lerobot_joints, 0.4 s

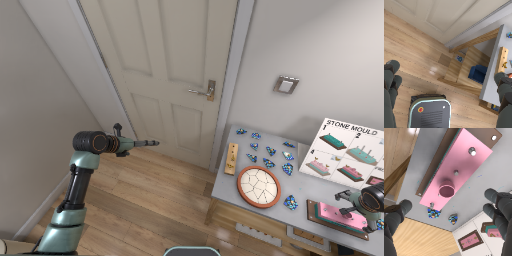R joints -33 67 93 42 -59 0, 297 -621 127, 4 -33 -94, 97 25 -5, 101, tips 0 -60 146, 12 58 147, -12 58 147. L joints 1 16 111 35 -81 105, 513 221 236, 45 -34 -83, 2 -92 39, 126, tips 0 75 145, 12 -74 147, -12 -74 147. Torso joints 901. Base. Camera 128 -1 856, 62 1 -78, 1 -100 0
{"right_j1.pos": -33.3, "right_j2.pos": 66.6, "right_j3.pos": 93.1, "right_j4.pos": 42.2, "right_j5.pos": -58.9, "right_j6.pos": 0.3, "right_grip.pos": 80, "right_thumb_x.pos": 0.0, "right_thumb_y.pos": -60.1, "right_thumb_z.pos": 145.9, "right_index_x.pos": 11.5, "right_index_y.pos": 58.1, "right_index_z.pos": 147.0, "right_middle_x.pos": -11.5, "right_middle_y.pos": 58.0, "right_middle_z.pos": 147.0, "left_j1.pos": 0.6, "left_j2.pos": 16.1, "left_j3.pos": 111.5, "left_j4.pos": 34.5, "left_j5.pos": -81.3, "left_j6.pos": 105.1, "left_grip.pos": 100, "left_thumb_x.pos": 0.0, "left_thumb_y.pos": 75.1, "left_thumb_z.pos": 145.4, "left_index_x.pos": 11.5, "left_index_y.pos": -74.1, "left_index_z.pos": 146.5, "left_middle_x.pos": -11.5, "left_middle_y.pos": -74.1, "left_middle_z.pos": 146.5, "t1.pos": 901.0, "forward.pos": 0.0, "left.pos": 0.0, "turn_left.pos": 0.0}

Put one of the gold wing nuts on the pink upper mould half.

{"right_j1.pos": -24.5, "right_j2.pos": 59.2, "right_j3.pos": 98.1, "right_j4.pos": 40.0, "right_j5.pos": -70.8, "right_j6.pos": -33.7, "right_grip.pos": 59, "right_thumb_x.pos": 0.0, "right_thumb_y.pos": -49.4, "right_thumb_z.pos": 145.4, "right_index_x.pos": 11.5, "right_index_y.pos": 38.9, "right_index_z.pos": 140.4, "right_middle_x.pos": -11.5, "right_middle_y.pos": 39.9, "right_middle_z.pos": 140.5, "left_j1.pos": 0.6, "left_j2.pos": 16.1, "left_j3.pos": 111.5, "left_j4.pos": 34.6, "left_j5.pos": -81.3, "left_j6.pos": 105.1, "left_grip.pos": 100, "left_thumb_x.pos": 0.0, "left_thumb_y.pos": 75.2, "left_thumb_z.pos": 145.4, "left_index_x.pos": 11.5, "left_index_y.pos": -74.1, "left_index_z.pos": 146.5, "left_middle_x.pos": -11.5, "left_middle_y.pos": -74.1, "left_middle_z.pos": 146.5, "t1.pos": 901.0, "forward.pos": 0.1, "left.pos": 0.1, "turn_left.pos": 0.0}
